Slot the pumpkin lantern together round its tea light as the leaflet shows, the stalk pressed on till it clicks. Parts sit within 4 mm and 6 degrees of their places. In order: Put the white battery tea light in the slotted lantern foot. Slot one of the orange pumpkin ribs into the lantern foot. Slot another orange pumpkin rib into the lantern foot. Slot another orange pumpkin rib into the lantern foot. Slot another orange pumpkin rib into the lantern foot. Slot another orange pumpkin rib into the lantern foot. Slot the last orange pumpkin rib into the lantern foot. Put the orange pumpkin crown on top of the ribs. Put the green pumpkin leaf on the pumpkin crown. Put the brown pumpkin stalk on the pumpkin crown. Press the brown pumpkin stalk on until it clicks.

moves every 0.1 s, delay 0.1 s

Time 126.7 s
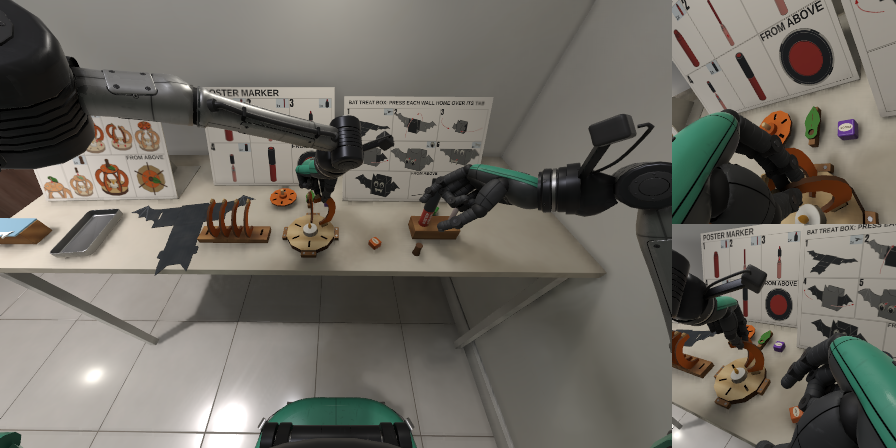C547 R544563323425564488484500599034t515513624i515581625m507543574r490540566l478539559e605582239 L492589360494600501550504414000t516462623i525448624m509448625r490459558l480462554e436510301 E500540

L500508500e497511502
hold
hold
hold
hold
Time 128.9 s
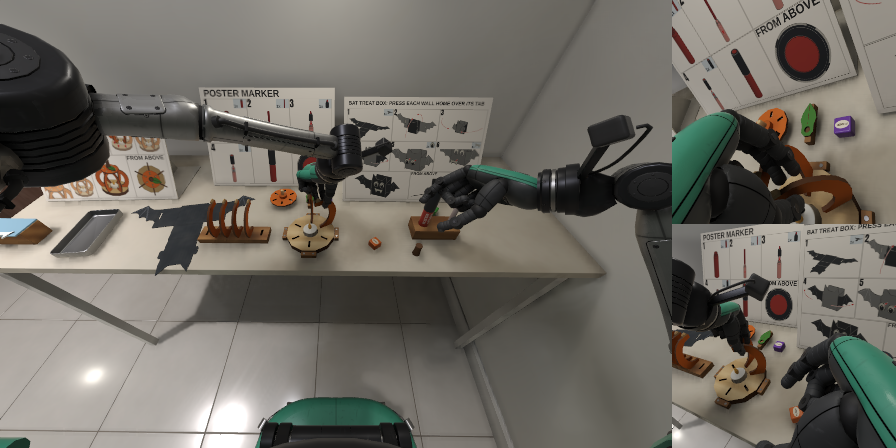C547 R544563323425564488484500599034t515513624i515581625m507543574r490540566l478539559e605582239 L492589360494600501550504414015t515468625i524438626m507438625r491460565l478461559e435512301 E500540

L496465499500499500500
Re501500500 L486467498500494500500e490482493
L471476497502487501500e486486493
L458487495503482502500e480492493
L450493494503478502500e478494492
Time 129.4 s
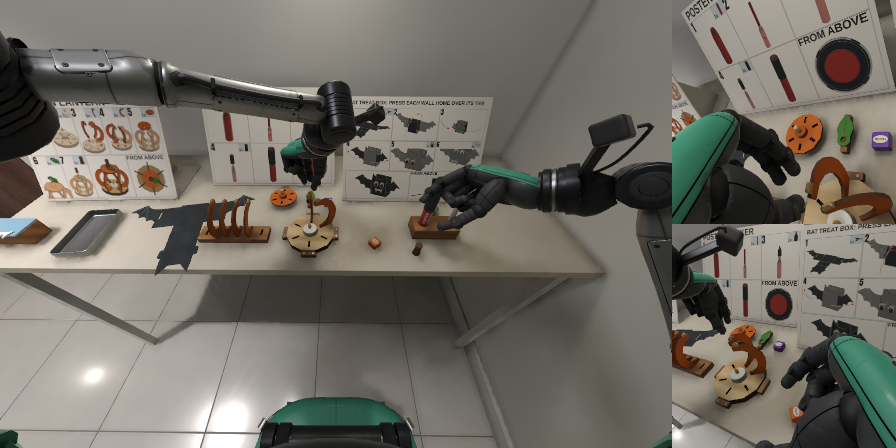C547 R544563323424564488484500599034t515513624i515581625m507543574r490540566l478539559e605582239 L481575359493600503564507423014t515468625i524438626m507438625r491460566l478461559e428506298 E500540

L447496494503476502500e479495492
L446499494502476503500e481498493
L447498495503476503500
L446502494502475503500
L446502495502475504500
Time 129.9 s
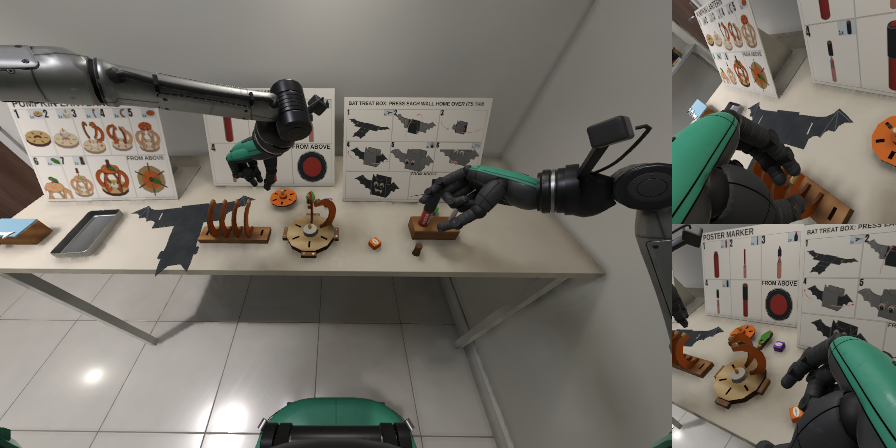C547 R544563323425564488484500599034t515513624i515581625m507543574r490540566l478539559e605582239 L453574356487599504590513458014t515468625i524438626m507438625r491460566l478461559e417505294 E500540

L446504495502475504500e485506495
L448506495502476504500e486506495
L451507496502478504500e488505495
L462512497501483503500
L479518498
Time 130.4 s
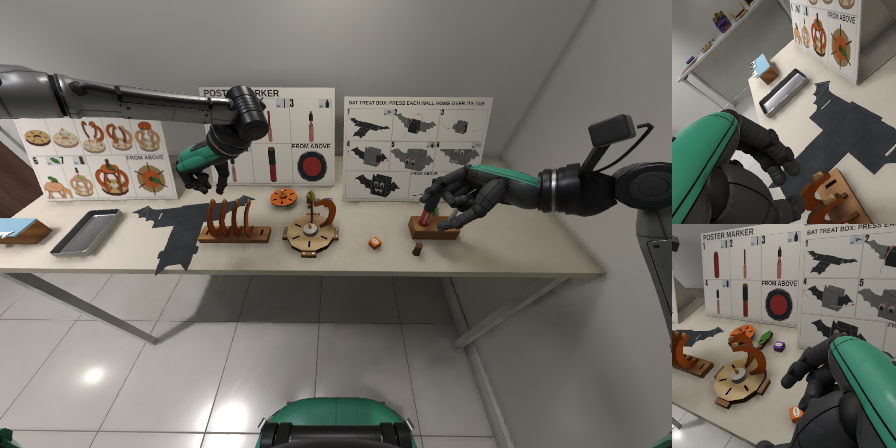C547 R544563323425564488484500599034t515513624i515581625m507543574r490540566l478539559e605582239 L427577354480598501598520497014t515468625i524438626m507438625r491460566l478461559e410508291 E500540

L492516499500498501500
L498508500
hold
L501500500
hold
L500503500
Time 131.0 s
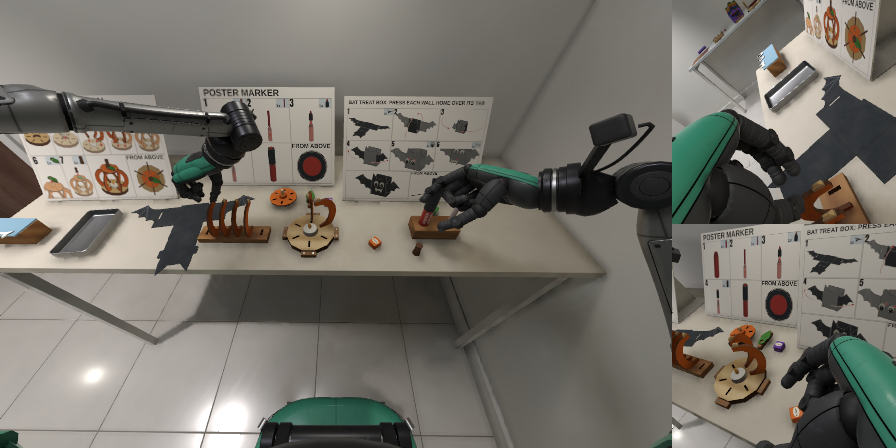C547 R544563323425564488484500599034t515513624i515581625m507543574r490540566l478539559e605582239 L425582354479598500598521498014t515468625i524438626m507438625r491460566l478461559e409510292 E500540

L498507500500499500500
L497512500499499500500
L497514500
L498514500
L498513500
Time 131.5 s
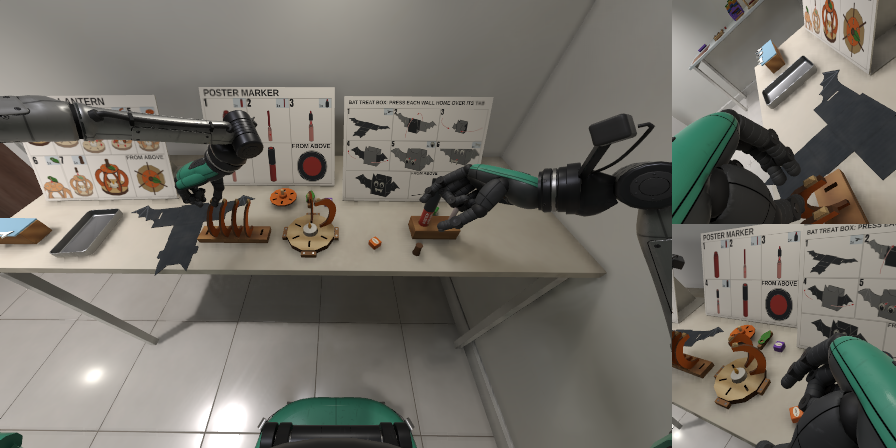C547 R544563323425564488484500599034t515513624i515581625m507543574r490540566l478539559e605582239 L424587354479598499598521499014t515468625i524438626m507438625r491460566l478461559e409513292 E500540

L499510500
L499504500
Lt500501500
hold
Lt500502500
Lt500495500i500506500m500504501
Lm500504500
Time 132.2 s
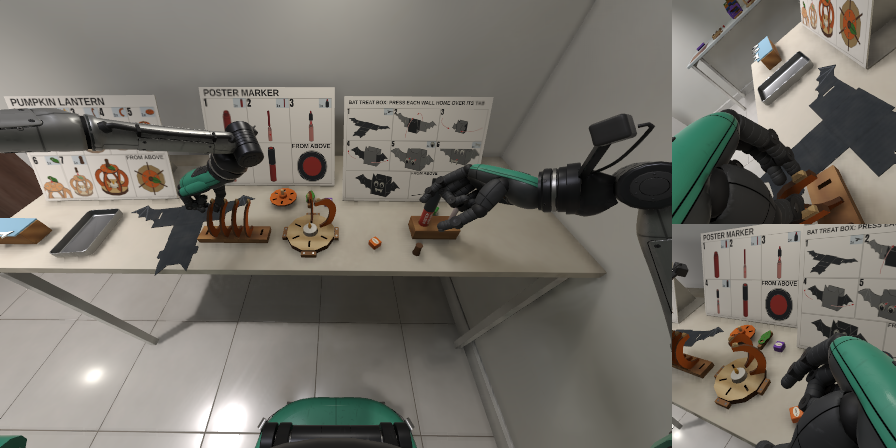C547 R544563323425564488484500599034t515513624i515581625m507543574r490540566l478539559e605582239 L423590354479598499598521499014t515467624i524438626m507438625r491460566l478461559e409515293 E500540

Lt500495500i499507499m500505500
Lt500495500i499507500m500506500
Lt500495500
Lt500501500i500501499m500506500
Lt501488496i498508497m499505497r500500499l501499499
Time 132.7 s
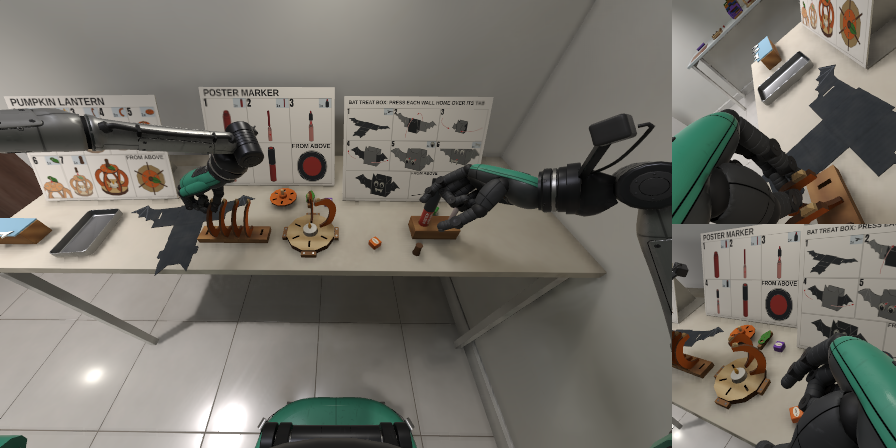C547 R544563323425564488484500599034t515513624i515581625m507543574r490540566l478539559e605582239 L423590354479598499598521499002t515463625i524446627m507445626r491460566l478461559e409515293 E500540

Lt503476489i497512494m499509494r500500497l501499498
Lt504466484i496516493m498512492l501500497
Lt504468484r500500497l500500497
Li497517493m499514492r499500497
Lt505470485l500500498
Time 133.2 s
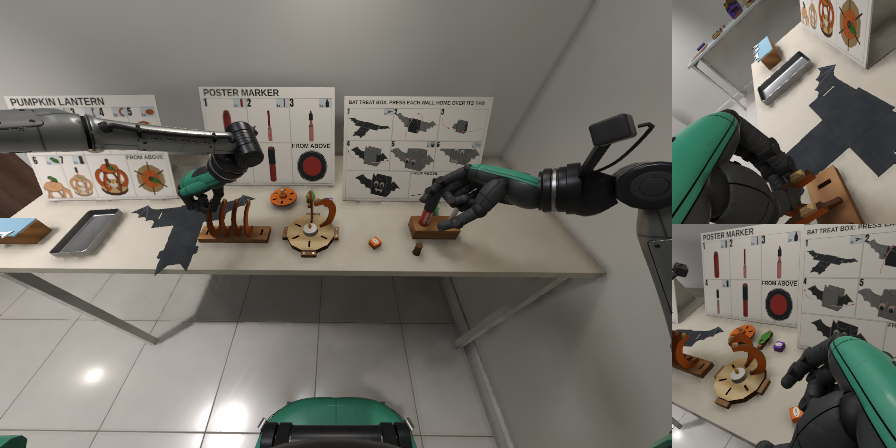C547 R544563323425564488484500599034t515513624i515581625m507543574r490540566l478539559e605582239 L423590354479598499598521499000t514460624i522446626m504446625r491460562l479461556e409515293 E500540

Lr500500497l501499498
hold
L501500500500500500500i490517492m499513493r500499497l500499498
Ll501502501
Li491517492
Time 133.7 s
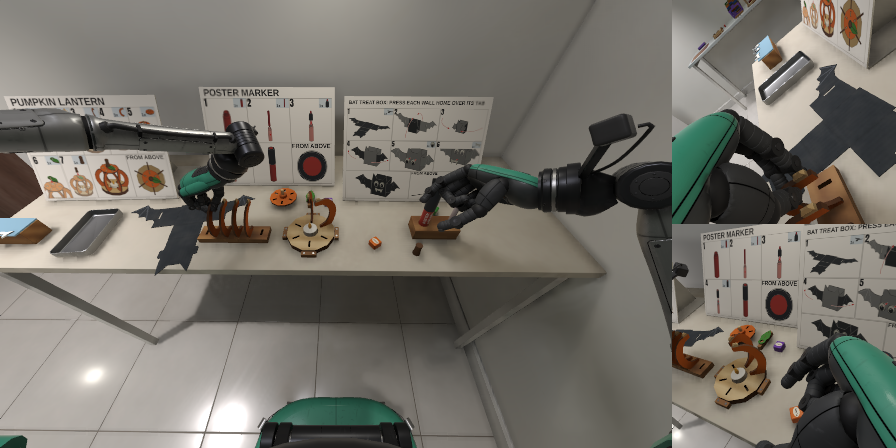C547 R544563323425564488484500599034t515513624i515581625m507543574r490540566l478539559e605582239 L423590354479598499598521500000t516461624i528447626m509447625r490459558l479460553e410515293 E500540

hold
Li494517492m496513492
Lm496514492
Li499518492
Ll500501500
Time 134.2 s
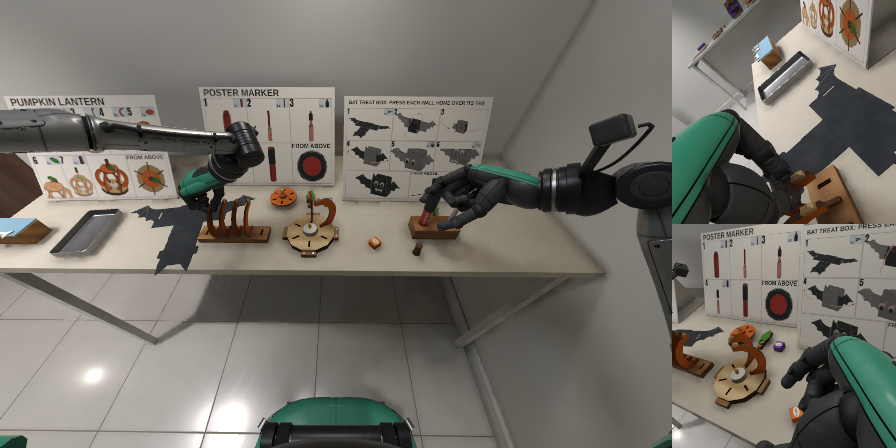C547 R544563323425564488484500599034t515513624i515581625m507543574r490540566l478539559e605582239 L423590354479598499598521499000t514461624i518447626m503447625r490459558l480462554e410515293 E500540

hold
Lm503515492
Li495519491m504515491
Lt502469485
Lm502514492
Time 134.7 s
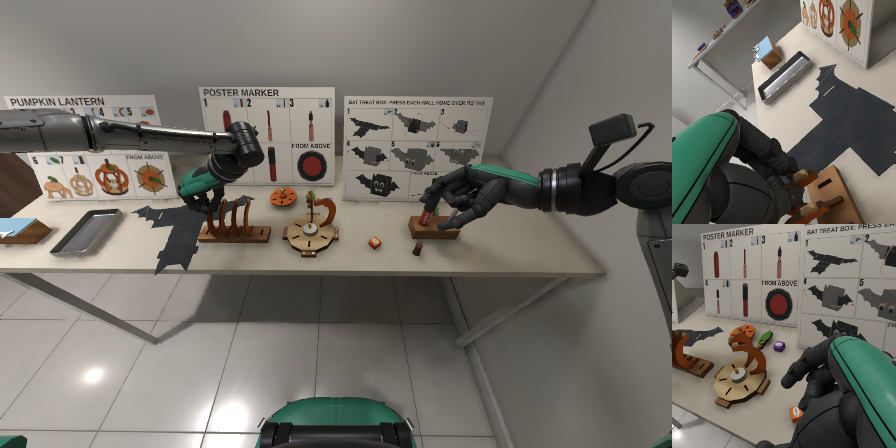C547 R544563323425564488484500599034t515513624i515581625m507543574r490540566l478539559e605582239 L423590354479598499598521499000t516461625i525448626m502448624r490459558l479463554e410515293 E500540

hold
L500495500
L502487500
L504475500e501488498
L506463500e501482495
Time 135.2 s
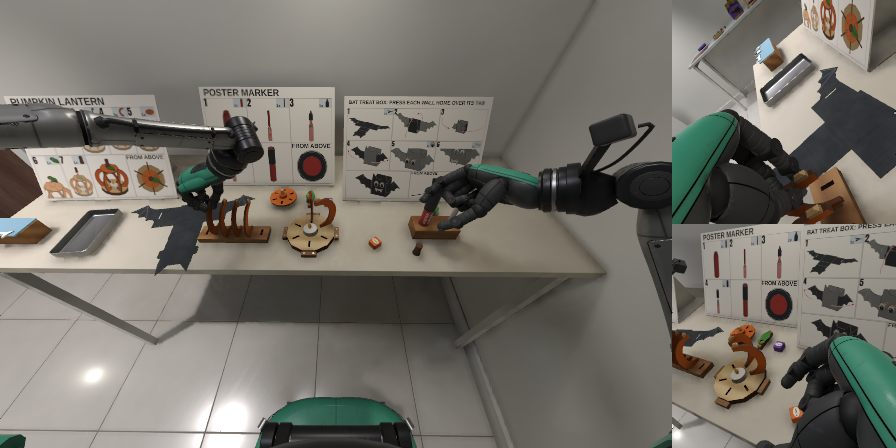C547 R544563323425564488484500599034t515513624i515581625m507543574r490540566l478539559e605582239 L424585354479598499598521499000t516462625i525448626m501448624r490459558l479463554e410512292 E500540

L507454500e502478494
L508449499
L510453499500503500500
L513461501500509500500
L514473501499515500500
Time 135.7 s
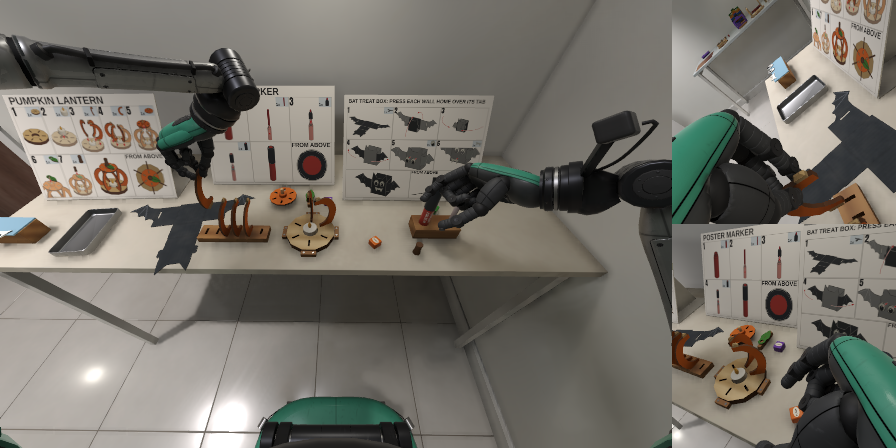C547 R544562323425564488484500599034t515513624i515581625m507543574r490540566l478539559e605582239 L429561354479598501598521494000t516462625i525448626m501448624r490459558l479463554e410502288 E500540

L515483501499517499500
L515491501499518499500e495492493
L514494501500519499500e494492492
L514496501500520498500e492493491
L515498501499522498500
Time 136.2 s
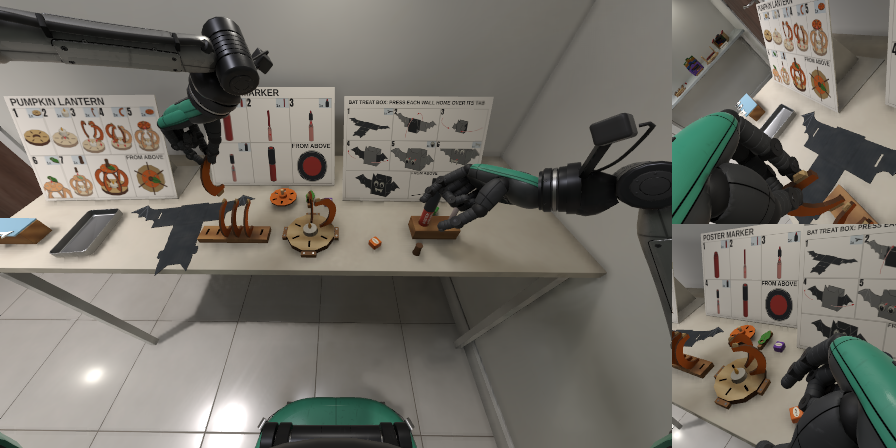C547 R544563323425564487484500599034t515513624i515581625m507543574r490540566l478539559e605582239 L437556355483598506590518461000t516462625i525448626m501448624r490459558l479463554e407498285 E500540

L518497502499525498500
L520498502499527498500
L521498502499529498500
L521498502499530499500
L521498502499530499500e487503490
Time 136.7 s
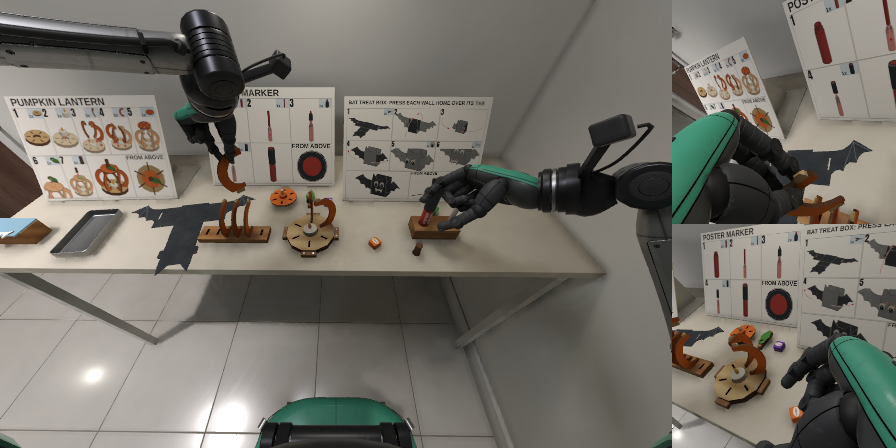C547 R544563323425564488484500599034t515513624i515581625m507543574r490540566l478539559e605582239 L448555357489599510561514422000t516462625i525448626m501448624r490459558l479463554e400499280 E500540

L521498502499529498500e488502490
L521499503498529498500e489505492
L521499503498530499500e491506494
L521500503498530499500
L521499503498530499500
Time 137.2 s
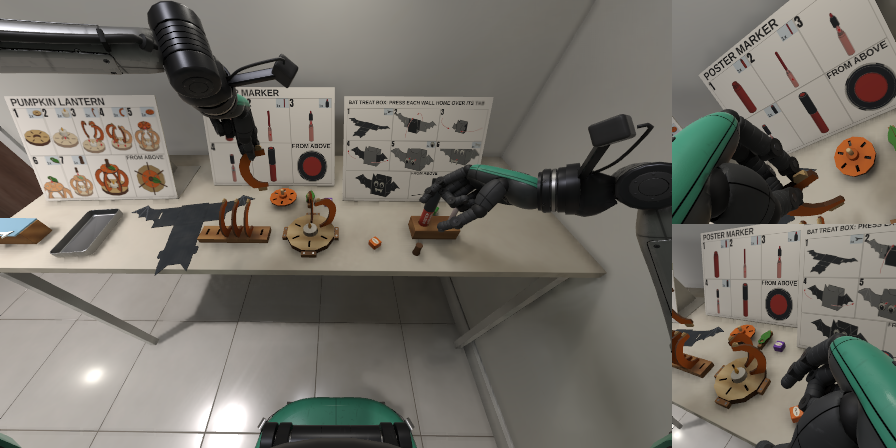C547 R544563323425564488484500599034t515513624i515581625m507543574r490540566l478539559e605582239 L460555358497599510512510401000t516462625i525448626m501448624r490459558l479463554e395501277 E500540

L520500503498529499500
L521501503498529499500
L521505504498529499500e500507504
L520512504498528499500e504508508
L515520503498522500500
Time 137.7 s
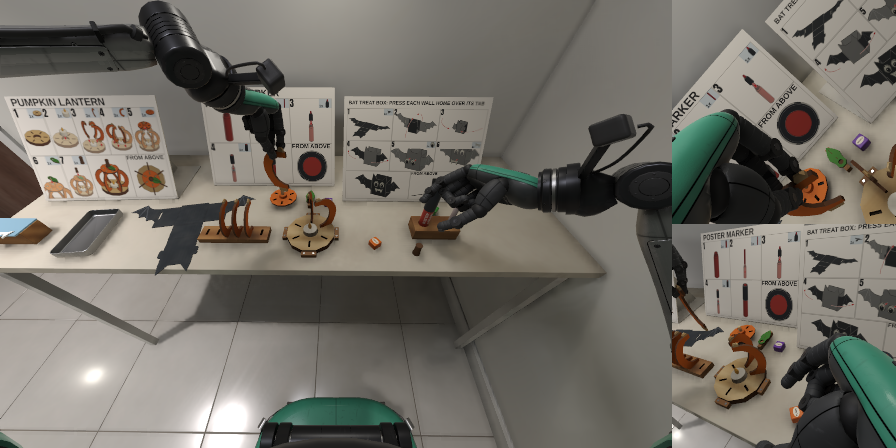C547 R544563323425564488484500599034t515513624i515581625m507543574r490540566l478539559e605582239 L471557359502600506460506409000t516462625i525448626m501448624r490459558l479463554e395505279 E500540

L509527502499513500500
L504531501500505499500
L501533500
L500532500
L500531500500500500500e501508504
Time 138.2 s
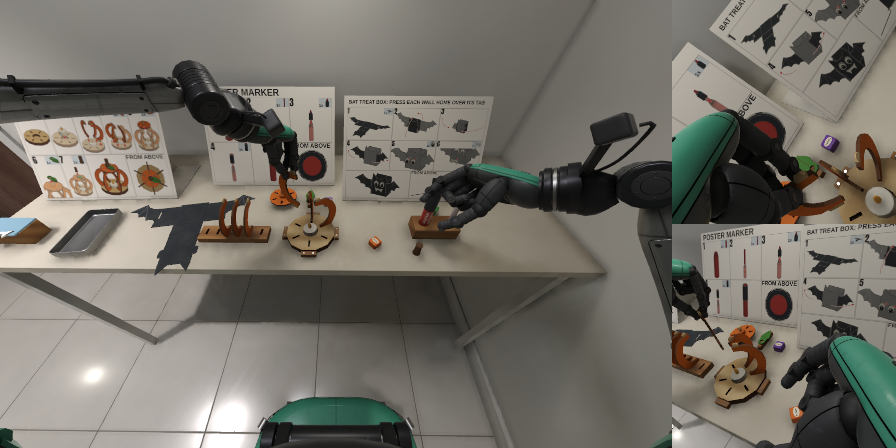C547 R544563323425564488484500599034t515513624i515581625m507543574r490540566l478539559e605582239 L473573360503600505449505414000t516462625i526448626m501448624r490459558l479463554e396512282 E500540

L500529500e502508504
L500525500e502508504
L499519500e501507503
L500508500e501501501
hold
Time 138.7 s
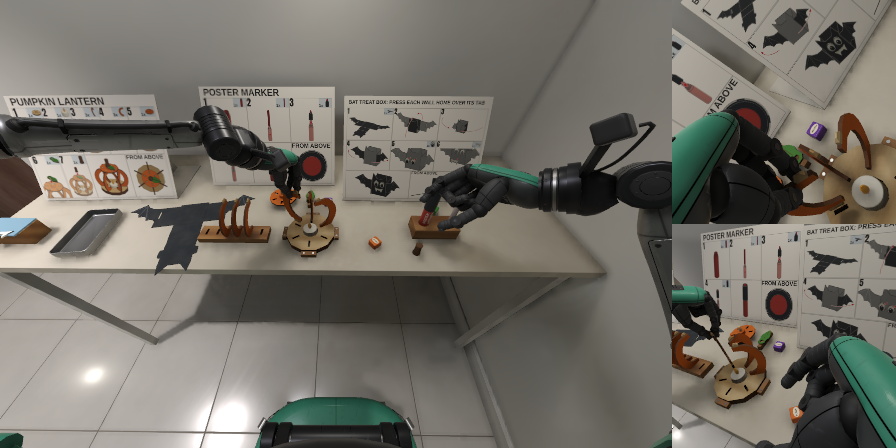C547 R544563323425564487484500599034t515513624i515581625m507543574r490540566l478539559e605582239 L473585360502600504449505414000t516462625i526448626m501448624r490459558l479463554e396515283 E500540

hold
hold
hold
hold
L500498501
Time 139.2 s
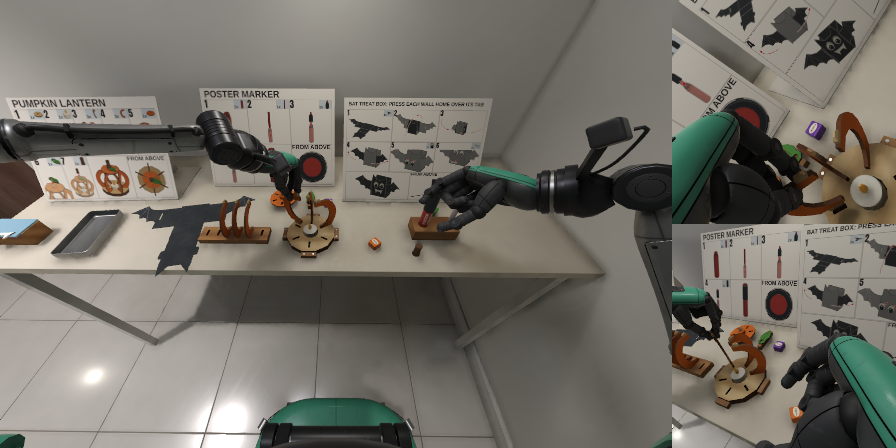C547 R544564323425564488484500599034t515513624i515581625m507543574r490540566l478539559e605582239 L473585360503600505449505414000t516462625i526448626m501448624r490459558l479463554e397515284 E500540

hold
L500499500
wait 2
L500502500499500500500
L500504501499500501500
L500505501498500501500
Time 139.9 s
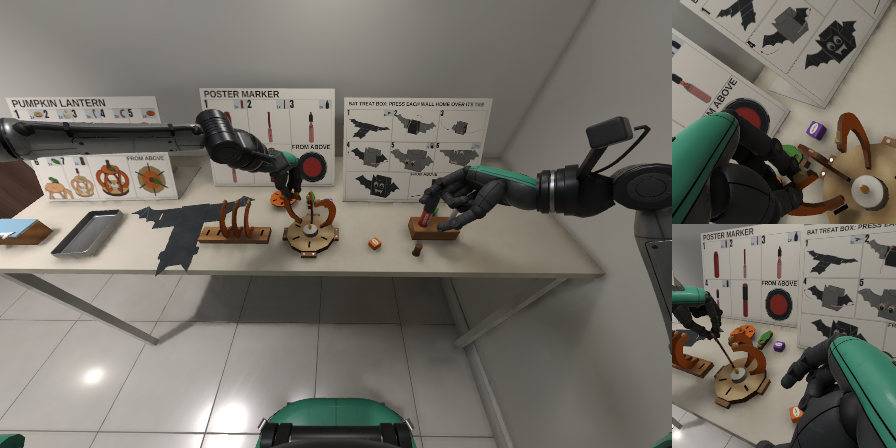C547 R544564323425564488484500599034t515513624i515581625m507543574r490540566l478539559e605582239 L473585360502600504449505414000t516462625i526448626m501448624r490459558l479463554e397515284 E500540

L500505501498500501500
L500505501499500501500
L500506501
L500507501500500501500
L500508500
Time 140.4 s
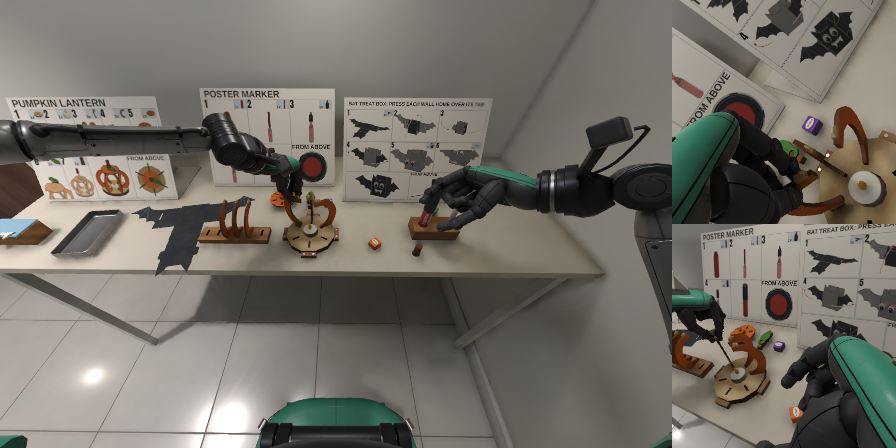C547 R544564323425564488484500599034t515513624i515581625m507543574r490540566l478539559e605582239 L473589361501600502449502414000t516462625i526448626m501448624r490459558l479463554e398516286 E500540

L500508500
L499508500
hold
hold
hold
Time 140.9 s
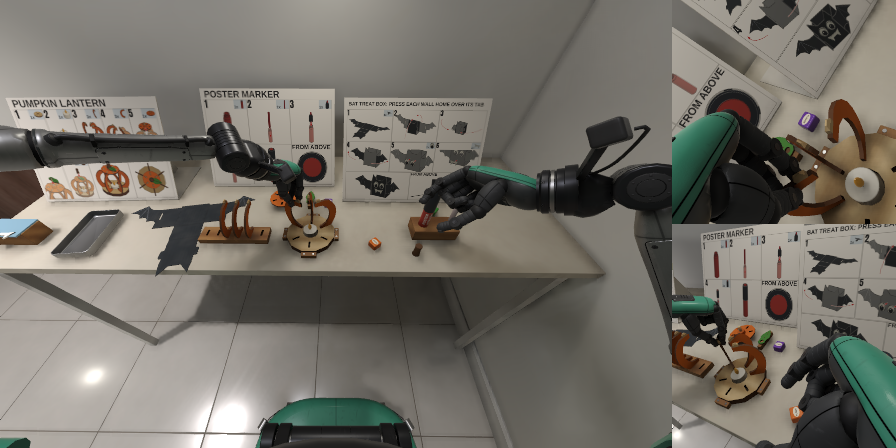C547 R544563323425564488484500599034t515513624i515581625m507543574r490540566l478539559e605582239 L473591361500600502449502414000t516462625i526448626m501448624r490459558l479463554e399518286 E500540

hold
Lt500483494i497509496m502507496
Lt500501500i500501500m500501500
Li500499500m500499500
Lt500501500i500498500m500498500
Lt500500499i500498500m499497500
L500500500t500501500i500496500m499497500r500500501
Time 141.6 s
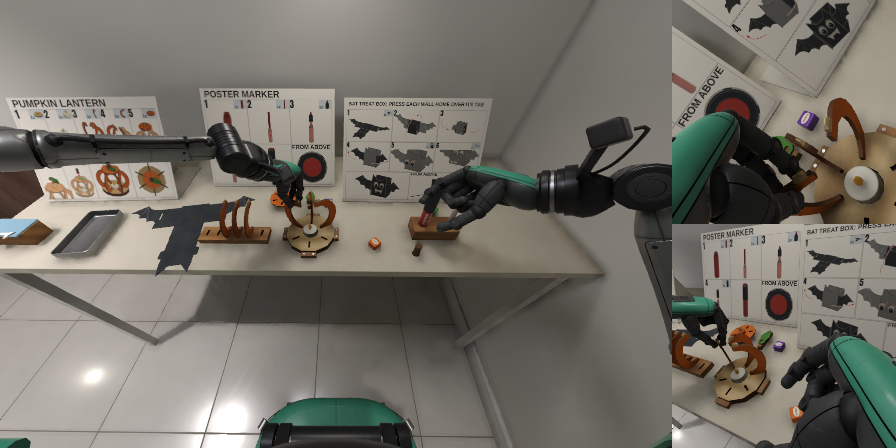C547 R544564323425564488484500599034t515513624i515581625m507543574r490540566l478539559e605582239 L473592361500600502449502414003t516465625i526446626m501446624r490459558l479463554e399518286 E500540

Lt500505500i500490500m501492501r500501504l500500501
Lt499504500i499493500m503493501l500499504
Li498496500m504496501r500501503
Lr500500502
Lm502500500r500500502
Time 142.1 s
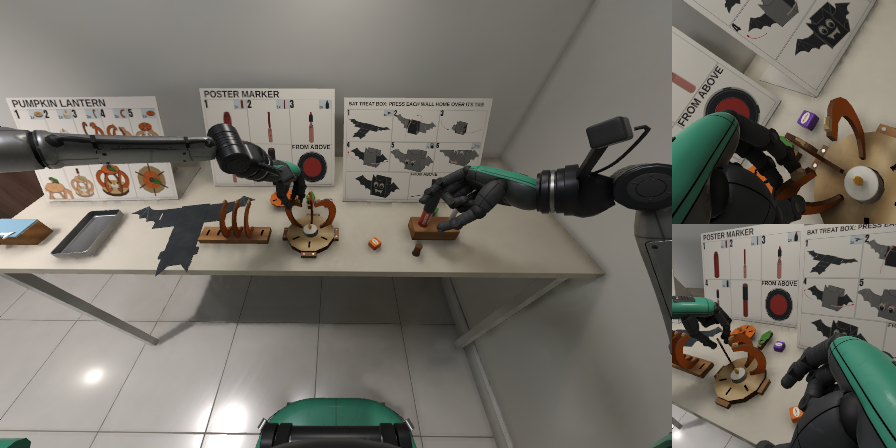C547 R544563323425564488484500599034t515513624i515581625m507543574r490540566l478539559e605582239 L473592361500600502449502414015t515469625i525438626m504438626r490460562l479462558e399518286 E500540

Lm502500500r500500502l500499501
Lr500500502
Lr500500502l500499501
L500494499
L500484499r500499501
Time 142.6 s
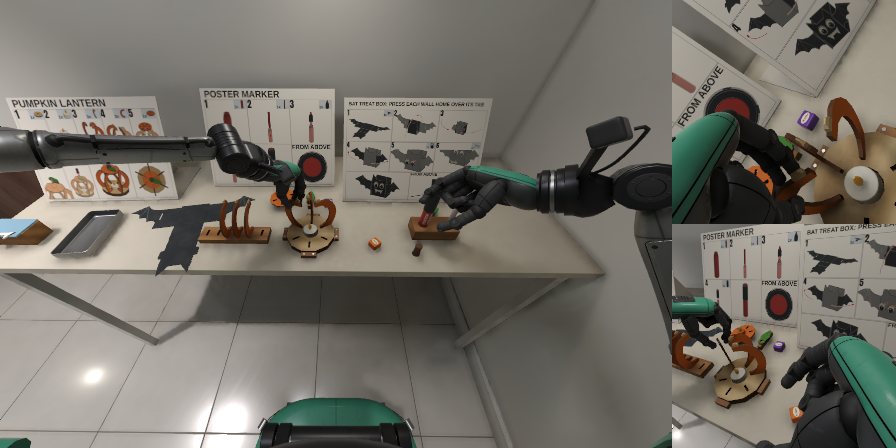C547 R544564323425564488484500599034t515513624i515581625m507543574r490540566l478539559e605582239 L473592361500600502449502414015t515469625i524438626m506438626r490460565l478461559e399518286 E500540

L499473499500502500500
L497464499499504500500
L493466498499509501500
L487476497499514501500e491495492
L483488496498519502500
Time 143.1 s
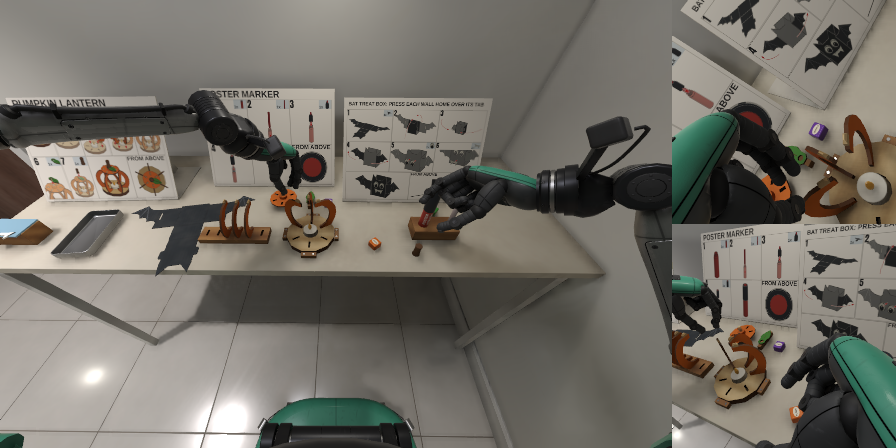C547 R544563323425564488484500599034t515513624i515581625m507543574r490540566l478539559e605582239 L471577360499600501441501419015t515469625i524438626m506438626r490459566l478461559e395514282 E500540

L481492496498522502500
L479496495498525502500
L476498494498528503500
L475500493498531504500
L475502493498532504500
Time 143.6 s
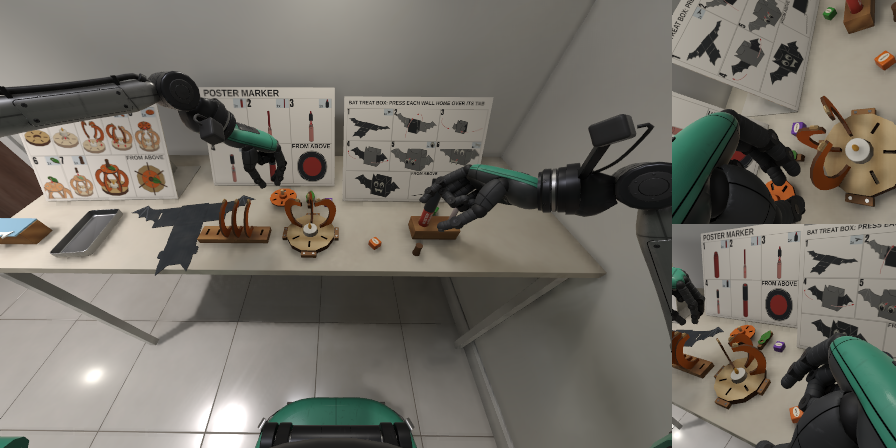C547 R544563323425564488484500599034t515513624i515581625m507543574r490540566l478539559e605582239 L460574357496600499412495452015t515469625i524438626m506438626r490459566l478461559e392519280 E500540

L476505494499531504500e504505505
L477509494499529504500
L481513495499523503500
L487519497499513502500
L493518499
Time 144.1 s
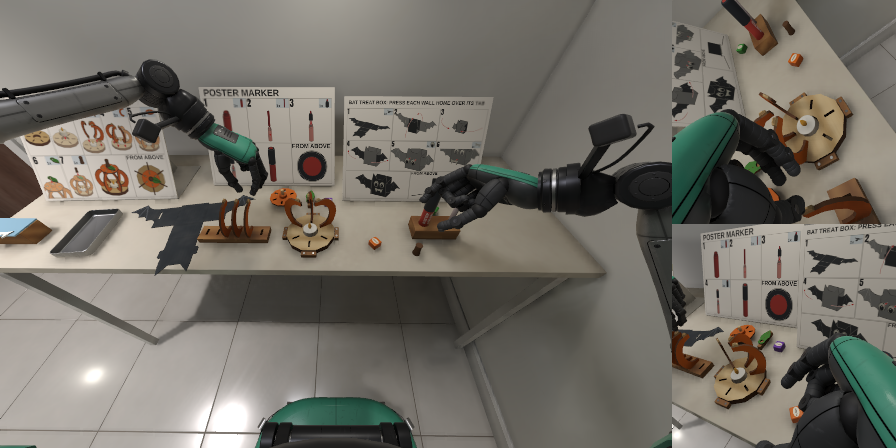C547 R544563323425564488484500599034t515513624i515581625m507543574r490540566l478539559e605582239 L448578354490600500400490499015t515469625i524438626m506438626r490459566l478461559e394523282 E500540

hold
L500502500
hold
hold
hold
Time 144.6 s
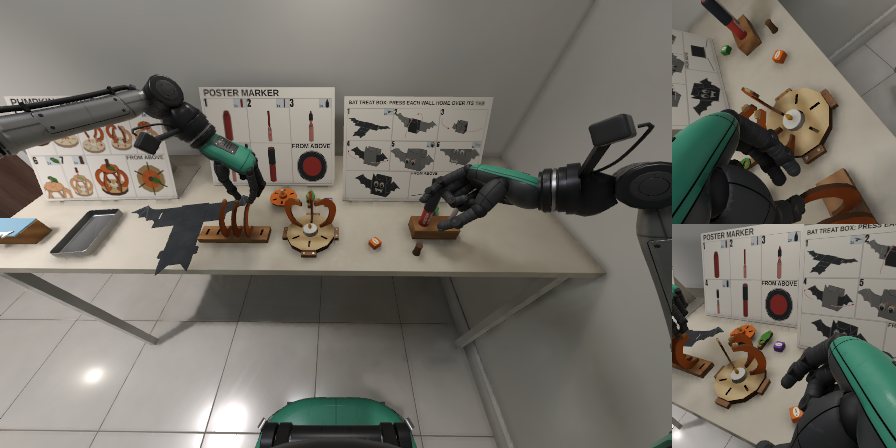C547 R544563323425564488484500599034t515513624i515581625m507543574r490540566l478539559e605582239 L447582354490599500401490501015t515469625i524438626m506438626r490459566l478461559e394524282 E500540

L499505500500501501500
L498511500
L498514499
L498513500
L498513500
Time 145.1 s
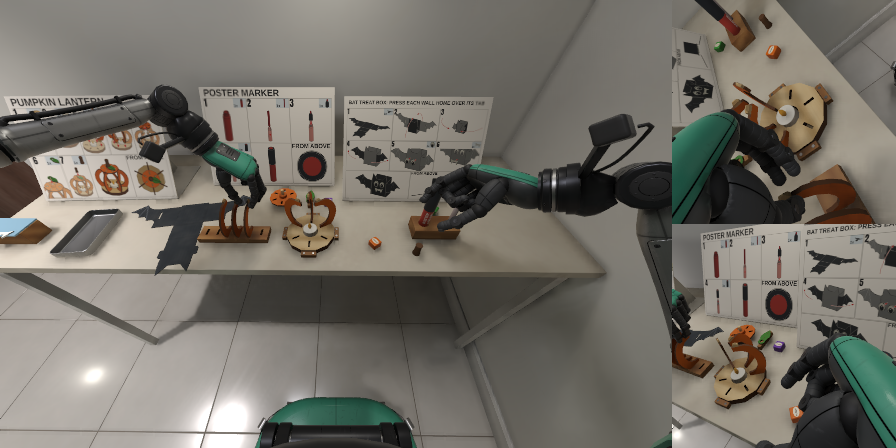C547 R544563323425564488484500599034t515513624i515581625m507543574r490540566l478539559e605582239 L446587354489599500401489502015t515469625i524438626m506438626r490459566l478461559e394526283 E500540

L498512500
hold
L499502500
hold
hold
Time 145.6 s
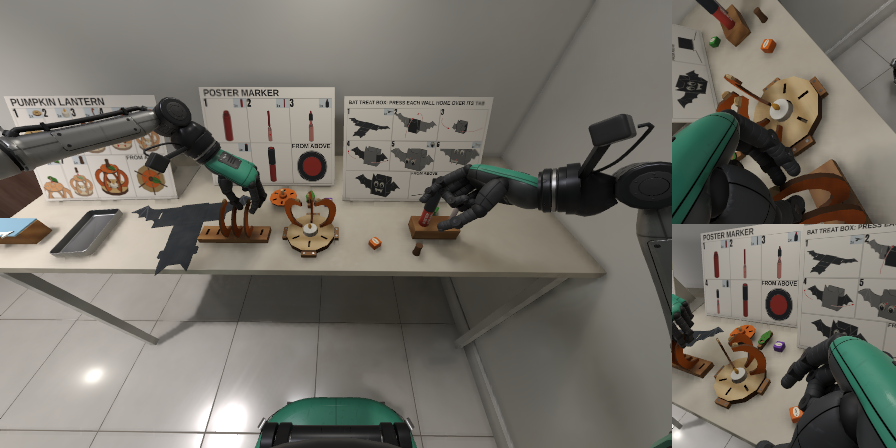C547 R544563323425564488484500599034t515513624i515581625m507543574r490540566l478539559e605582239 L446591354489599500401489502015t515469625i524438626m506438626r490459566l478461559e394527283 E500540

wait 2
Lt500494500i500507500m500506500
hold
Lt500494500i500508500m500506500
Lt500494499i500507499m500506499
Lt500496500m500506500
Lt501488496i498507497m500505497r500500499l501500499
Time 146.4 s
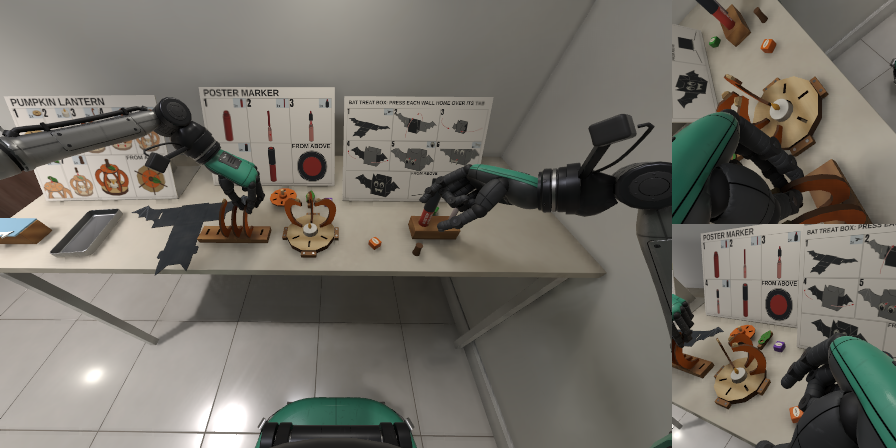C547 R544563323425564488484500599034t515513624i515581625m507543574r490540566l478539559e605582239 L446590354489599500401489502002t515463625i525446626m506446626r490459566l478461559e394527283 E500540

L500500499t503476490i496511495m499508494r500500497l501500497
Lt504468484i495515493m499512492
Lr500500497l500500497
Li497518492m499514492r500500497l500500498
Lt504471486l500500498
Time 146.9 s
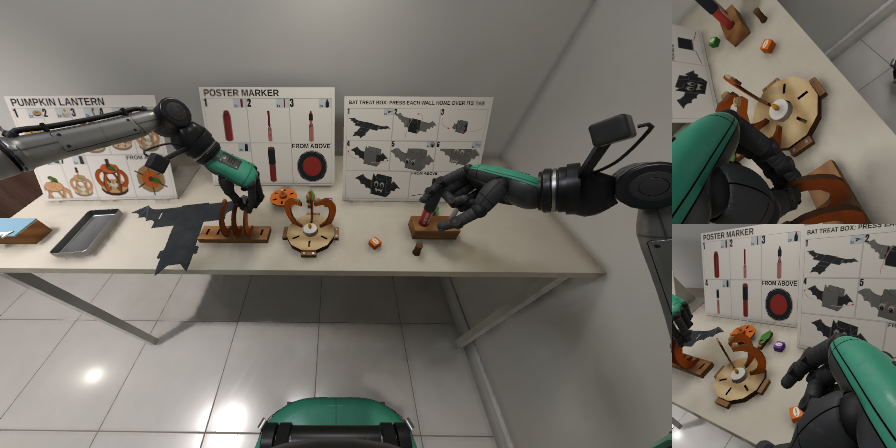C547 R544563323425564488484500599034t515513624i515581625m507543574r490540566l478539559e605582239 L446591354489599500401489502000t515460624i521446626m508446625r490460562l479460556e394527283 E500540

Lr500500497l501499498
hold
Lt505468485i502515494m497511494l501502500
hold
Li502516493
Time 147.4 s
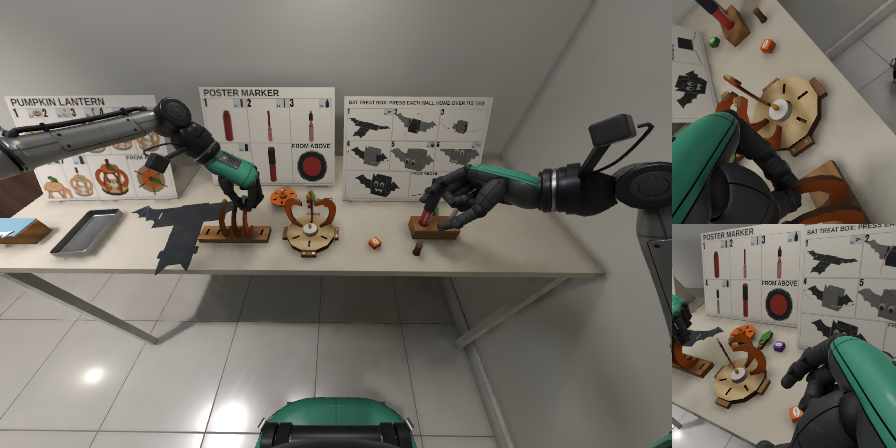C547 R544563323425564488484500599034t515513624i515581625m507543574r490540566l478539559e605582239 L446591354489599500401489502000t513462624i517448625m503448624r491460559l479461554e394527283 E500540

Lm503513492
Ll501500500
Lt505470486
hold
Ll499500500
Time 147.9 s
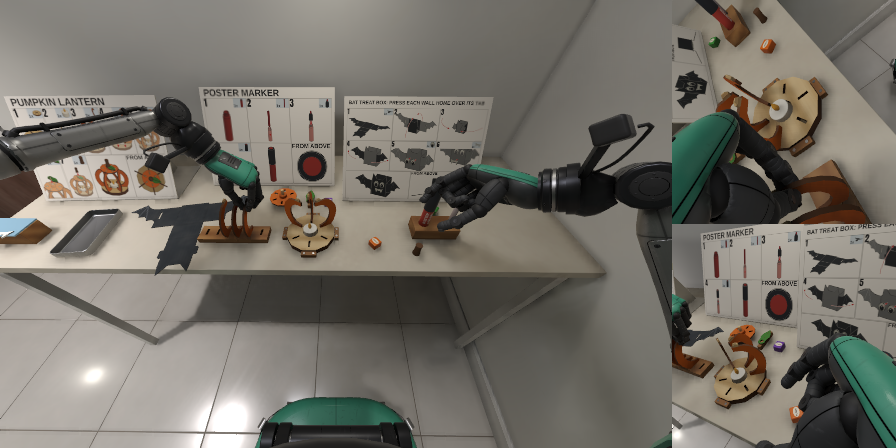C547 R544563323425564488484500599034t515513624i515581625m507543574r490540566l478539559e605582239 L446591354489599500401489502000t514462624i518449625m509448624r491460559l480462554e394527283 E500540

hold
hold
L501491500e501493501
L503481500
L506470500500499500500
L509465499500497500500
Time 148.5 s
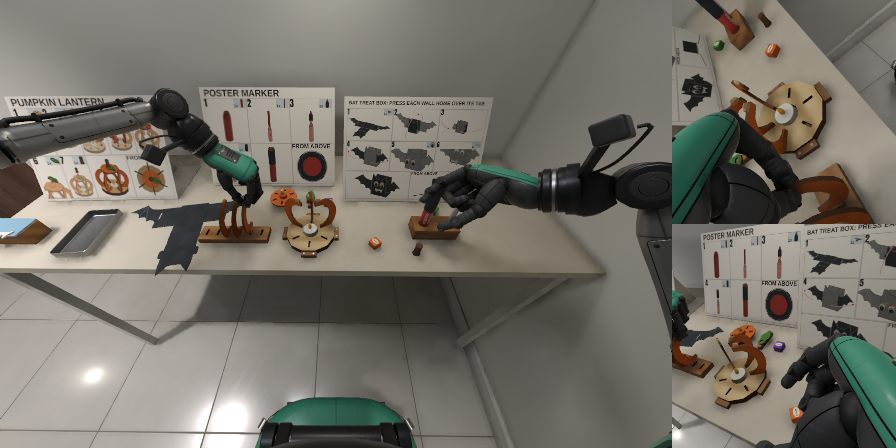C547 R544563323425564488484500599034t515513624i515581625m507543574r490540566l478539559e605582239 L447584354489599500401489501000t514462624i518449625m508448624r491460559l479462554e394524283 E500540

L517470498500491499500
L524483497500485498500
L532491497500479497500e497490495
L536495497501475496500
L540497496501472496500
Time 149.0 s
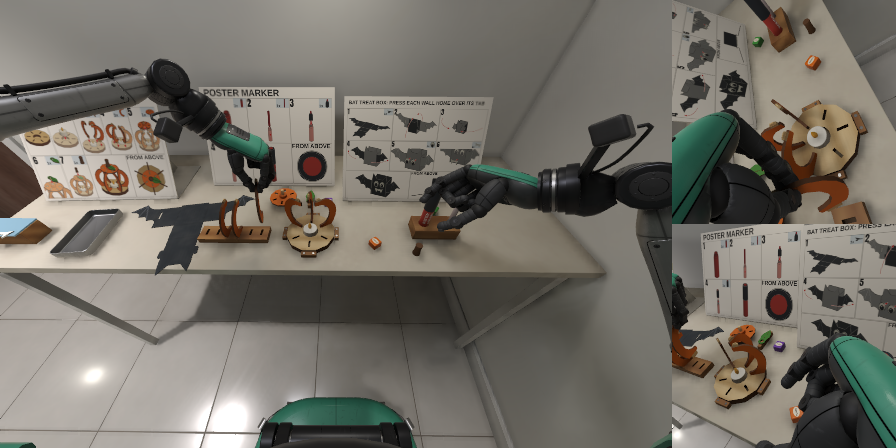C547 R544563323425564487484500599034t515513624i515581625m507543574r490540566l478539559e605582239 L461574353492600498404492472000t514462624i518449625m508448624r491460559l479462554e393519281 E500540

L541497495502471496500
L542498495502471496500
L542499495503471496500e513478506
L542500495503471496500e521475511
L540502495502473497500
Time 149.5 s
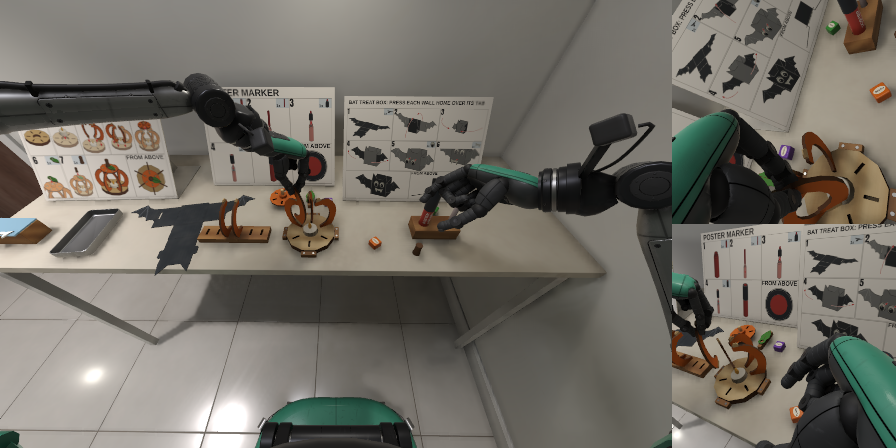C547 R544563323425564488484500599034t515513624i515581625m507543574r490540566l478539559e605582239 L483574350499600500432499427000t514462624i518449625m508448624r491460559l479462554e399510284 E500540

L531513496502478498500
L520522498502485498500
L510525499501492499500
L503522500
L500513500
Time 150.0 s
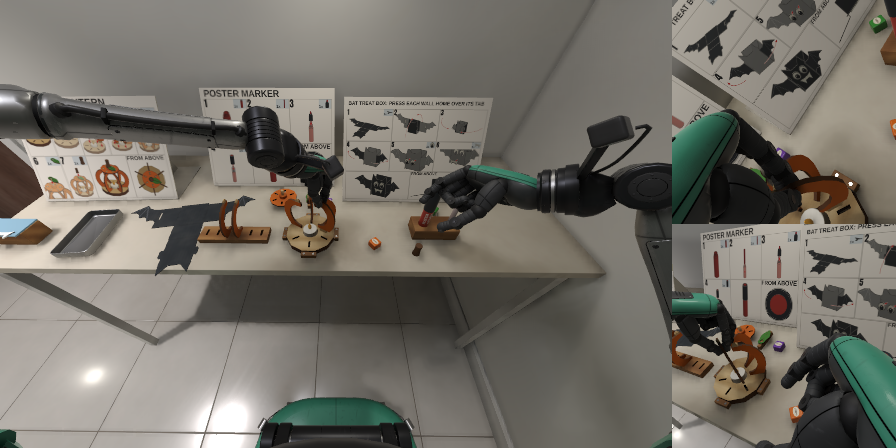C547 R544563323425564488484500599034t515513624i515581625m507543574r490540566l478539559e605582239 L493584349501600502451502413000t514462624i518449625m508448624r491460559l479462554e407510290 E500540

hold
hold
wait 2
L499502500
L500504500499501500500
L500506500e502500502
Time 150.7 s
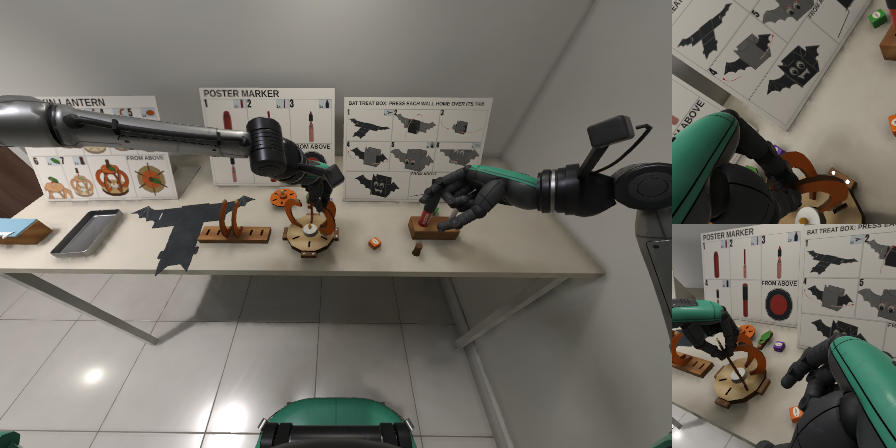C547 R544563323425564488484500599034t515513624i515581625m507543574r490540566l478539559e605582239 L492586349501600502451502413000t514462624i518449625m508448624r491460559l479462554e407511290 E500540

L500506500499501500500e503499502
L500507500
L500508500
L500509499
L500508500
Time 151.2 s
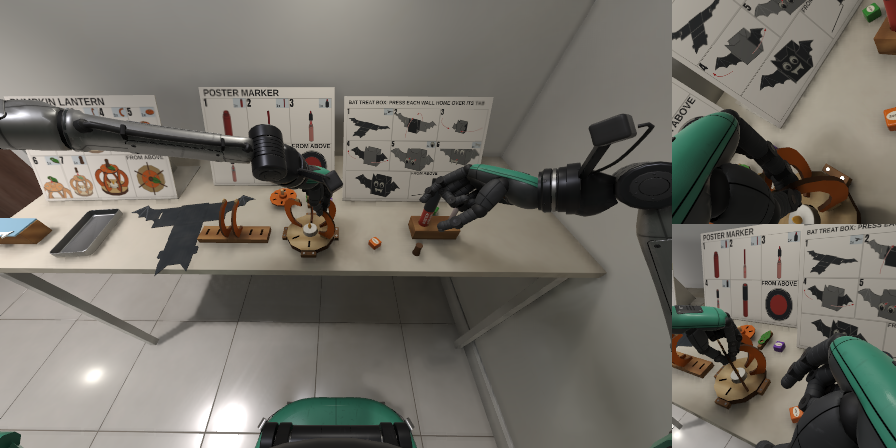C547 R544563323425564488484500599034t515513624i515581625m507543574r490540566l478539559e605582239 L492589349501600501449501414000t514462624i518449625m508448624r491460559l479462554e408512291 E500540

L500505500
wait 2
Lt502484494i500508497m498507496
Lt501500500i500499500m500501500
Lt500501500m500499500
Lt500501500i500498500m500498500
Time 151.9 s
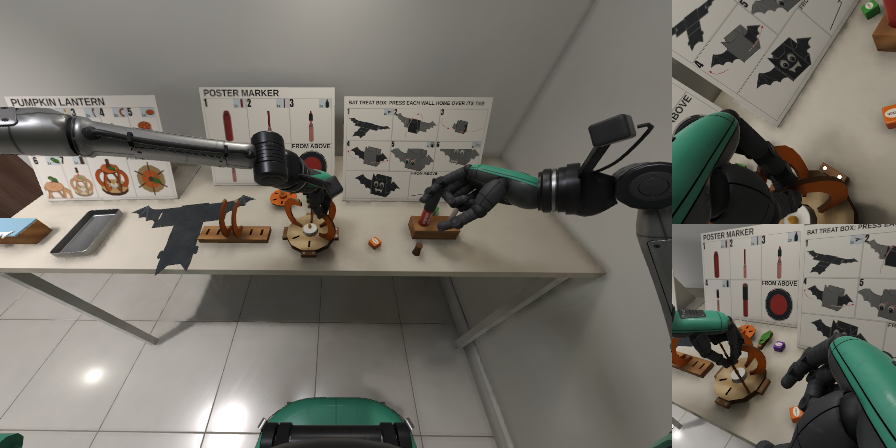C547 R544563323425564488484500599034t515513624i515581625m507543574r490540566l478539559e605582239 L493591349501600501450501414001t514465625i518448625m508448624r491460559l479462554e408513292 E500540

Lt500500499i500497500m500498499
Lt500501499i500496500m500497500
Lt500505500i501490501m499493501r500500503l500500503
Lt501505500i504492501r500500504
Lt501502500r500501503
